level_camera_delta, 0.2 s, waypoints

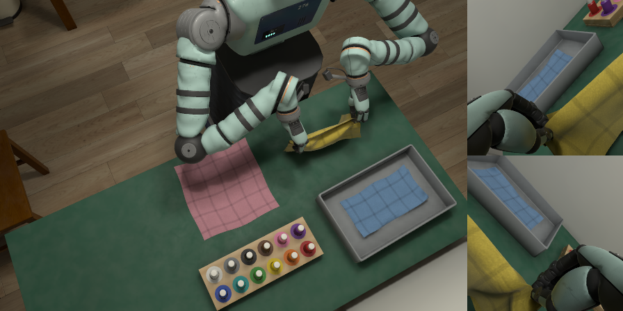R 195 1035 441, 0 100 0, 45 0 -89, 0, tips 16 38 102, 18 46 105, 7 45 104. L 371 1035 540, -1 100 0, -45 0 89, 0, tips 12 -47 100, 16 -56 104, 2 -54 104. Base. Camera 1152, 1 93 36, 100 -1 0

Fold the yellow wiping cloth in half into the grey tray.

R498508503t502528481i498474486m498489494 L500508502500500499500t506474481i500521491m502510496 B500500500
